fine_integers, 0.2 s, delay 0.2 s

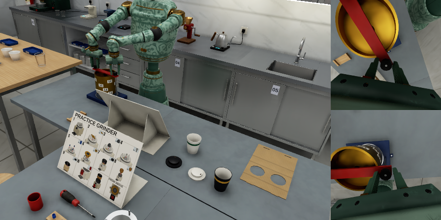R 591 -98 232, 0 0 -100, 15 -99 0, 38. L 592 90 231, 0 0 -100, -74 67 0, 39. Base. Camera 1790 1215 939, -73 -43 -52, -54 84 5
59078,-9819,23230,31307,2303,-10,3805,59208,8959,23134,12740,-28691,41,3863,0,0,0

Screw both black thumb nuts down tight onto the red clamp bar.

59025,-9799,23233,28826,12410,-24,5,59230,8974,23112,21413,-22962,16,0,9,-1,1
